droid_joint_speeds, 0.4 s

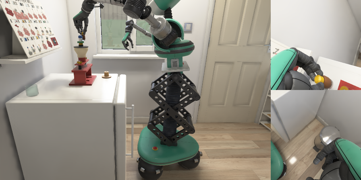R joints 44 68 -17 120 93 -103 20, 373 -271 1010, -48 1 -88, 79 43 -43, 17, tips 15 24 124, 15 70 125, 7 43 74, -10 41 66, -21 39 60. L joints -38 135 60 85 112 -60 6, 596 203 1157, 3 5 -100, -89 46 0, 9, tips 15 -34 124, 24 -59 125, 6 -57 125, -10 -43 56, -22 -42 51. Torso joints 236. Base. Camera 56 1368 1219, 15 -93 -35, -99 -16 2

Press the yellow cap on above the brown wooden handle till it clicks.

[0.00, 0.00, 0.00, 0.00, 0.00, 0.00, 0.00, 0.82, 0.000, 0.000, 0.000, 0.000, 0.000, 0.000, 0.000, 0.000, 0.000, 0.000, 0.000, 0.000, 0.000, 0.000, 0.000, 0.00, 0.00, 0.00, -0.01, 0.01, 0.00, -0.02, 0.86, -0.003, 0.029, 0.006, 0.002, -0.016, 0.003, 0.000, -0.016, 0.005, 0.000, 0.000, 0.000, 0.000, 0.000, 0.000, 0.000, 0.000, 0.000, 0.000]
